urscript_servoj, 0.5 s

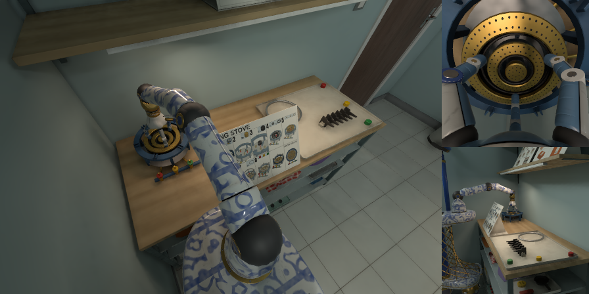R joints 1 70 27 45 -25 70 -106, 689 99 894, -1 3 -100, -55 83 3, 106, tips 0 -62 147, 53 31 149, -52 30 150. Torso joints 582. Base. Camera 8 117 1600, 55 -28 -79, -46 -89 0
servoj([0.0247, 1.2193, 0.4646, 0.7814, -0.4302, 1.2193, -1.8480])
rq_move(64)
set_thumb([0.000, -0.062, 0.147])
set_index([0.053, 0.031, 0.149])
set_middle([-0.052, 0.030, 0.150])
set_torso([0.582])
set_base([0.000, 0.000, 0.0000])

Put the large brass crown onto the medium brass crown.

servoj([0.0263, 1.2193, 0.4635, 0.7903, -0.4310, 1.2104, -1.8460])
rq_move(0)
set_thumb([0.000, -0.099, 0.135])
set_index([0.099, 0.058, 0.124])
set_middle([-0.098, 0.058, 0.124])
